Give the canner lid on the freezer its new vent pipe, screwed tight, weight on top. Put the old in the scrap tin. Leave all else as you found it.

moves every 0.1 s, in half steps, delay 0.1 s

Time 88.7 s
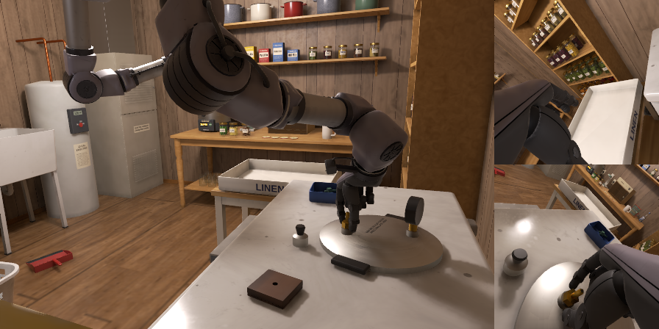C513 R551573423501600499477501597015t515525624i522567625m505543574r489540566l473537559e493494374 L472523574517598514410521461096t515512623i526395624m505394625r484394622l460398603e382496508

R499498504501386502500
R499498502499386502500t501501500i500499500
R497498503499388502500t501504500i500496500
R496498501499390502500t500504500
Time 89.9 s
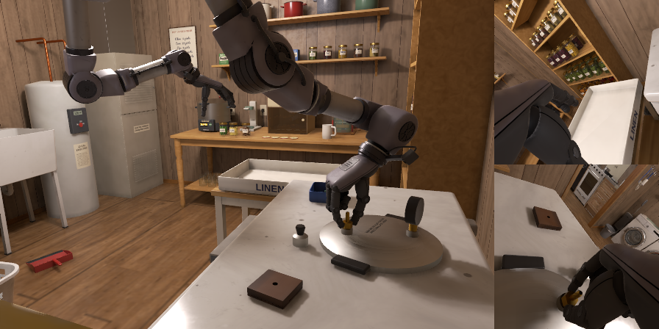C513 R550572424500600500401500486006t515531624i522560625m505543573r489540565l473538558e507491409 L472523574517598514410521461096t515512623i526395624m505394625r484394622l460398603e382496508

R502500499500530500500i499488496m500500497r500500497l500500498
R502500499500560500500t502512497m500500497r500500497l500500498
R502500501500586500500m500500497r500500497l500500498
R504500499502604499500t503513496i499486495m500500497r500500497l500500498
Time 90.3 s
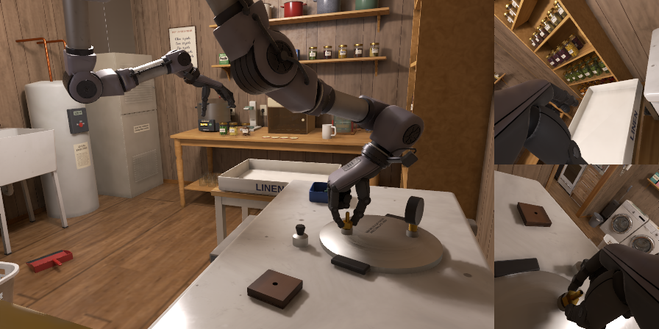C513 R551572424500600499401500517005t514532624i522560625m505543569r489540561l473538555e507491401 L472523574517598514410521461096t515512623i526395624m505394625r484394622l460398603e381496508

R504500499502612499500m500500497r500501497l500501498
R504500499502612499500t503512497m500500497r500501497l500501498
R503500497502614499500m500500497l500501498
R503500497502614499500
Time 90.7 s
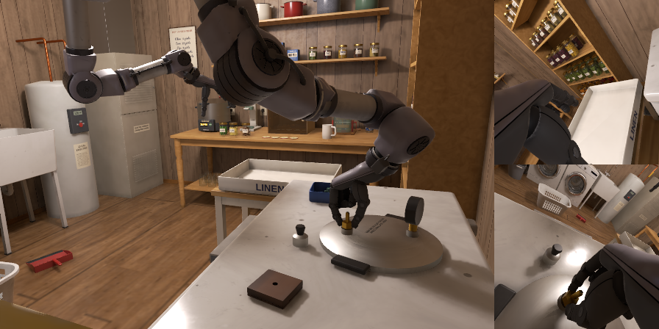C513 R551572424500600499445501584004t514532624i522560625m505543565r488541557l473538553e496494378 L472523574517598514410521461096t515512623i526395624m505394625r484394622l460398603e381496508

R503500497502614499500t504512496m500501498r500501499l500501499
R501500496501610498500
R501500496501612498500
R501500496501610498500
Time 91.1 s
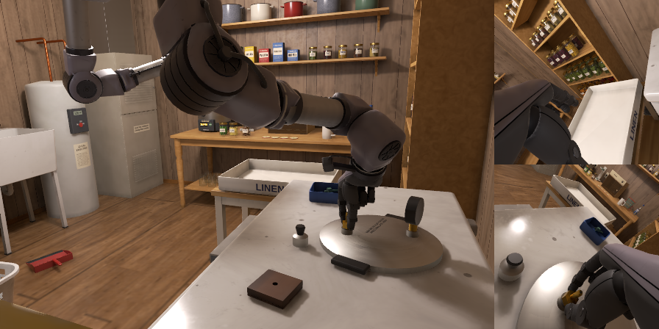C513 R551572423499600499526501597005t514532624i522560625m505544563r488542556l472539551e478495367 L472523574517598514410521461096t515512623i526395624m505394625r484394622l460398603e382496508

R499500496501606498500
R499500496499600496500
R497500497499598496500
R498500499498596499500
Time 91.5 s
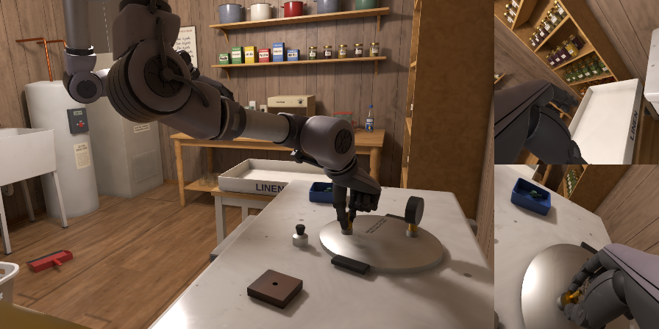C513 R551572423499600500587501550005t515532624i522560625m505544562r488542556l472539551e461499377 L472523574517598514410521461096t515512623i526395624m505394625r484394622l460398603e382496508

R498500499498598499500
R496500499498606499500
R496500501498612499500
R498500501498614501500
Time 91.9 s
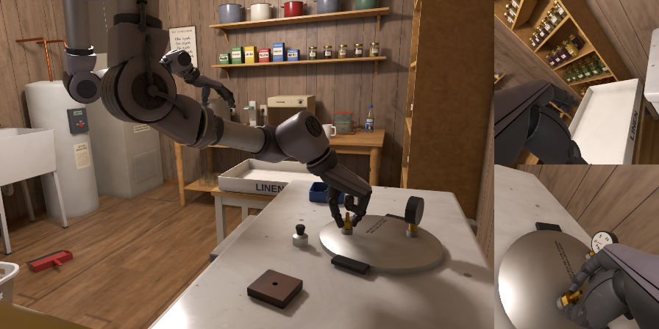C513 R551572423499600501597501476005t515532624i522560625m505544562r488542556l472539551e459501393 L472523574517598514410521461096t515512623i526395624m505394625r484394622l460398603e382496508

R498500501498612501500
R497500503498612501500
R497500503498612501500
R499500502499614502500
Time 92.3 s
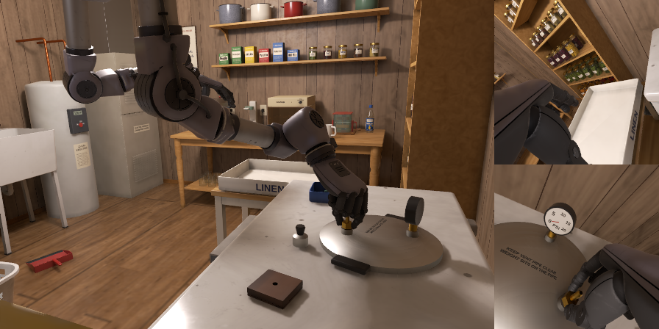C513 R550572423501600501546500411006t514531624i522559625m505544562r488542556l472539551e472500409 L472523574517598514410521461096t515512623i526395624m505394625r484394622l460398603e382496508

R499500504499614502500
R499500504499612502500
R501500504501606504500
R501498504501588504500
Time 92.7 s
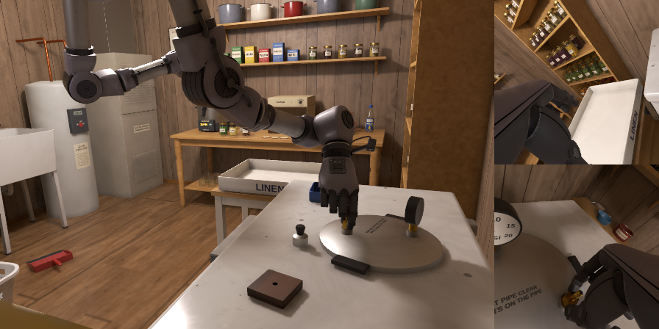C513 R550573423501600500465500406005t514532624i522559625m505544562r488542556l472539551e491495417 L472523574517598514410521461096t515512623i526395624m505394625r484394622l460398603e382496508

R501498504501558504500
R501500502501530502500
hold
hold
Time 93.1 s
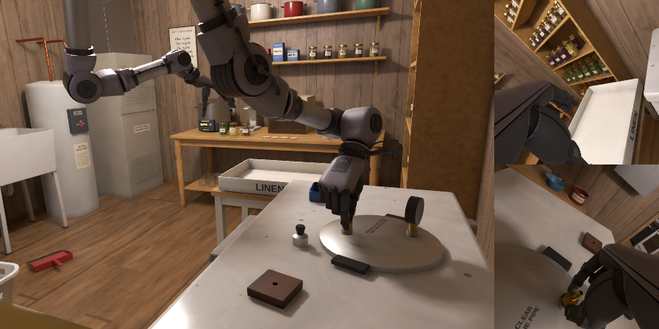C513 R550573424500600499434500425005t514531624i522559625m505544562r488542556l472539551e498493417 L472523574517598514410521461096t515512623i526395624m505394625r484394622l460398603e382496508

hold
Rt505513497i499489496r500501500l500501499
Rt504504500i500500501m500498508
Rt502486503i501516503m500500530r500499502l500500501
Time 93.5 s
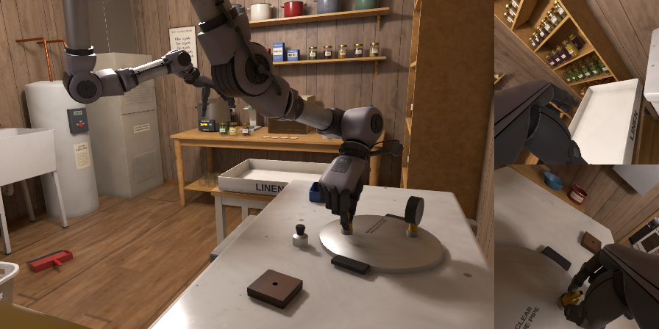C513 R550572424500600500434500425006t515531624i522560626m505544564r488543556l472540551e498493417 L472523574517598514410521461096t515512623i526395624m505394625r484394622l460398603e382496508

Rt500469502i503536501m500528555r500498506l500499504
Rt499461499i503535499m500554551r500498508l501498506
Ri502525497m500555529r500498507l501498507
Rt500484496i501512497r500499505
